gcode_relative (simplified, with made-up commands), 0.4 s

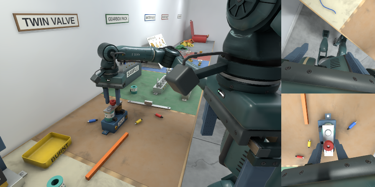R 511 -271 121, -1 -1 -100, 98 -20 -1, 36. L 256 133 258, 0 0 -100, 0 -100 0, 110. Base. Camera 377 313 453, 2 -89 -45, -100 -3 0

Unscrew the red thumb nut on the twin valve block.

T1 G91 G1 X0.1 Y0.1 Z-0.4 A0.0 B-0.5 C-47.4 S36.4
